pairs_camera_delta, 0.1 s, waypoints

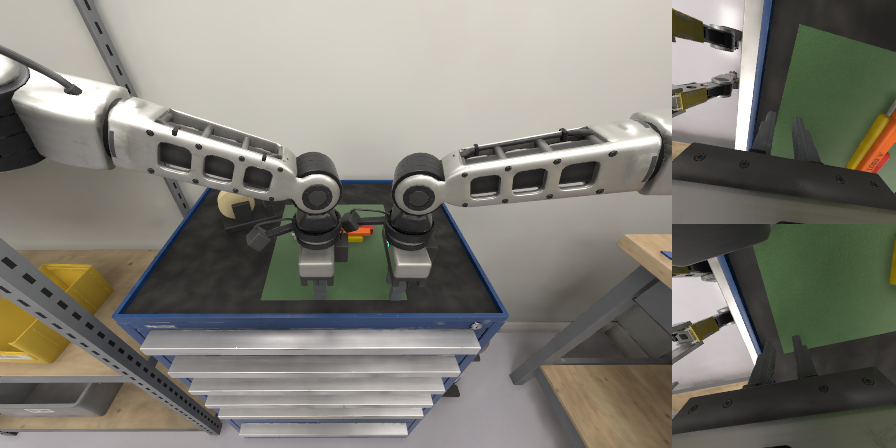R 103 110 442, 0 77 64, 1 -64 77, 24. L -27 109 442, 0 77 64, 0 -64 77, 24. Base. Head 0 40. Camera 402, 0 -77 -64

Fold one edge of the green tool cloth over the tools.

R: position x=-31 y=+4 z=+3 rotation rx=+0.3 ry=+0.2 rz=+0.4 | L: position x=-31 y=+4 z=+4 rotation rx=-0.1 ry=-0.2 rz=+0.1 | base forward=+0 left=+0 turn_left=+0.0 | head pan=-0.7 tilt=-0.2
